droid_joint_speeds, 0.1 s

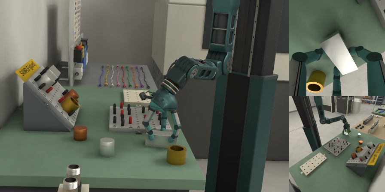R joints -13 -6 105 -23 -66 -143, 406 36 40, 0 0 -100, -94 35 0, 60, tips 0 -37 153, 35 20 153, -32 19 153. Torso joints 811. Base. Camera 1347 939 499, -66 -71 -24, -74 67 6

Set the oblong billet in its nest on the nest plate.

[0.00, 0.00, 0.00, 0.00, 0.00, 0.00, 0.86, 0.000, 0.141, -0.055, -0.180, -0.100, -0.074, 0.168, -0.090, -0.076, 0.000, 0.000, 0.000, 0.00]
